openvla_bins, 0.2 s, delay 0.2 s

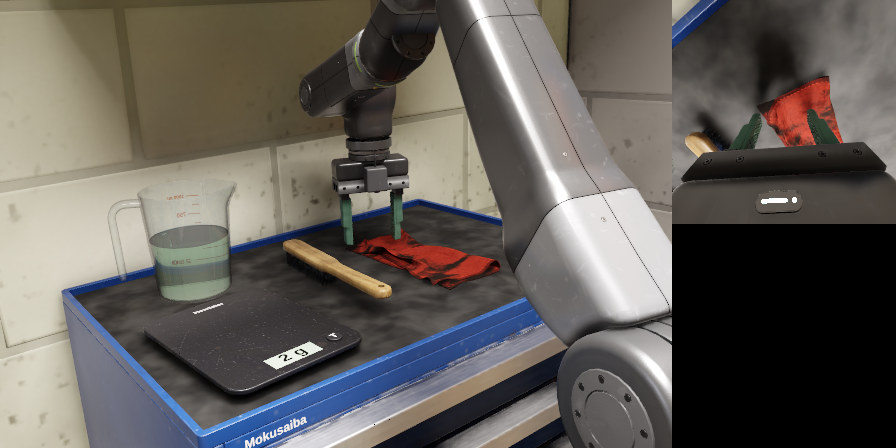R 57 15 1053, 5 96 28, 98 -11 18, 66. Camera 343, -6 -96 -28

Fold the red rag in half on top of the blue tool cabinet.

126 127 127 128 128 128 153
